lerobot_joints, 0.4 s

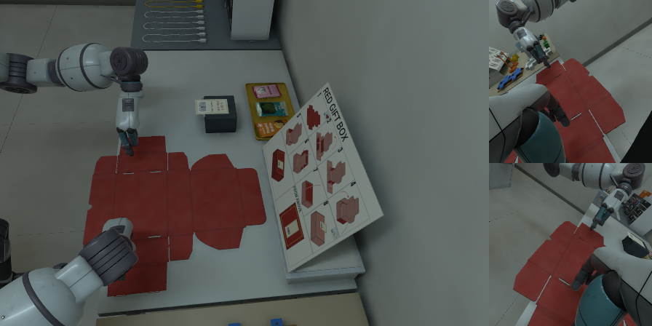R joints 56 46 -39 101 84 -79 -55, 626 -199 63, 0 -3 -100, -1 100 -3, 52, tips 22 6 153, 22 102 152, 8 54 93. L joints 45 31 -17 102 71 -97 -58, 623 197 64, 0 3 -100, 0 100 3, 45, tips 22 -13 151, 22 -104 154, 8 -54 93. Torso joints 491. Base. Camera 816 -627 953, 14 62 -77, 99 -13 8
{"right_j1.pos": 55.6, "right_j2.pos": 45.7, "right_j3.pos": -39.2, "right_j4.pos": 101.2, "right_j5.pos": 84.4, "right_j6.pos": -79.4, "right_j7.pos": -55.0, "right_grip.pos": 44, "right_thumb_x.pos": 21.7, "right_thumb_y.pos": 5.7, "right_thumb_z.pos": 153.1, "right_index_x.pos": 21.6, "right_index_y.pos": 102.3, "right_index_z.pos": 152.3, "right_middle_x.pos": 8.4, "right_middle_y.pos": 54.0, "right_middle_z.pos": 92.8, "left_j1.pos": 45.0, "left_j2.pos": 31.0, "left_j3.pos": -17.5, "left_j4.pos": 101.9, "left_j5.pos": 71.0, "left_j6.pos": -96.7, "left_j7.pos": -58.2, "left_grip.pos": 38, "left_thumb_x.pos": 21.8, "left_thumb_y.pos": -13.2, "left_thumb_z.pos": 151.5, "left_index_x.pos": 21.8, "left_index_y.pos": -104.0, "left_index_z.pos": 153.7, "left_middle_x.pos": 8.4, "left_middle_y.pos": -54.0, "left_middle_z.pos": 92.8, "t1.pos": 491.2, "forward.pos": 0.0, "left.pos": 0.0, "turn_left.pos": 0.0}

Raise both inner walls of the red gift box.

{"right_j1.pos": 54.3, "right_j2.pos": 46.3, "right_j3.pos": -36.7, "right_j4.pos": 97.4, "right_j5.pos": 89.3, "right_j6.pos": -78.6, "right_j7.pos": -61.1, "right_grip.pos": 25, "right_thumb_x.pos": 23.9, "right_thumb_y.pos": 22.5, "right_thumb_z.pos": 135.6, "right_index_x.pos": 24.8, "right_index_y.pos": 89.6, "right_index_z.pos": 135.4, "right_middle_x.pos": 8.2, "right_middle_y.pos": 53.8, "right_middle_z.pos": 93.0, "left_j1.pos": 44.3, "left_j2.pos": 31.4, "left_j3.pos": -14.7, "left_j4.pos": 98.7, "left_j5.pos": 74.8, "left_j6.pos": -95.6, "left_j7.pos": -61.9, "left_grip.pos": 22, "left_thumb_x.pos": 24.4, "left_thumb_y.pos": -26.4, "left_thumb_z.pos": 133.4, "left_index_x.pos": 25.2, "left_index_y.pos": -87.5, "left_index_z.pos": 135.3, "left_middle_x.pos": 8.2, "left_middle_y.pos": -53.8, "left_middle_z.pos": 93.0, "t1.pos": 491.2, "forward.pos": 0.0, "left.pos": 0.0, "turn_left.pos": 0.0}
